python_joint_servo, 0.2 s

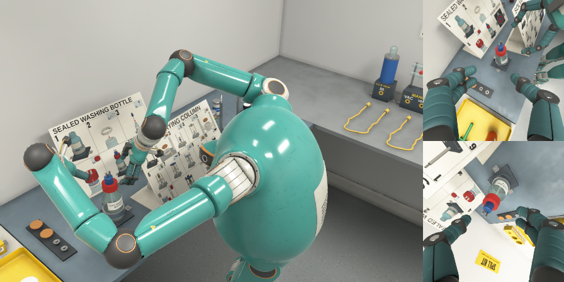R joints 123 15 -87 96 -100 85 161, 410 133 250, 55 -6 -83, -49 78 -38, 79, tips 0 -49 145, 12 48 147, -12 48 147. L joints 52 76 -11 92 -64 90 -148, 472 304 339, 19 -65 -73, -98 -9 -18, 59, tips 0 39 145, 12 -37 146, -12 -37 146. Torso joints 482. Base. Camera -268 1132 1145, 29 -78 -56, -94 -35 0
right.servo_j([2.152, 0.259, -1.511, 1.677, -1.743, 1.491, 2.809])
right.gripper.move(0.079)
right.move_thumb(0.000, -0.049, 0.145)
right.move_index(0.012, 0.048, 0.147)
right.move_middle(-0.012, 0.048, 0.147)
left.servo_j([0.911, 1.322, -0.194, 1.598, -1.119, 1.578, -2.578])
left.gripper.move(0.059)
left.move_thumb(0.000, 0.039, 0.145)
left.move_index(0.012, -0.037, 0.146)
left.move_middle(-0.012, -0.037, 0.146)
torso.move(0.482)
base.move(0.000, 0.000, 0.000)

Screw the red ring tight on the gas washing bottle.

right.servo_j([2.194, 0.230, -1.532, 1.737, -1.787, 1.522, 2.853])
right.gripper.move(0.080)
right.move_index(0.012, 0.047, 0.147)
left.servo_j([0.912, 1.322, -0.195, 1.597, -1.120, 1.578, -2.578])
left.move_middle(-0.012, -0.037, 0.147)
